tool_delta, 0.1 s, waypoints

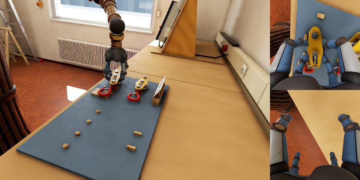R -422 163 -4, 1 100 -1, 2 -1 -100, 195, tips 0 -110 179, 109 0 179, 0 109 179, -109 0 179. L -84 394 896, 0 100 0, 74 0 68, 63, tips 0 41 177, 41 -4 177, 4 -41 178, -41 4 177. Base. Camera 1416, 4 47 88, 100 -8 0

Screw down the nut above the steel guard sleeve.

R500500500500500500500i500500500m500500500 L503509492500499500484t500480491i472516486m488529486r525485488 B500500500
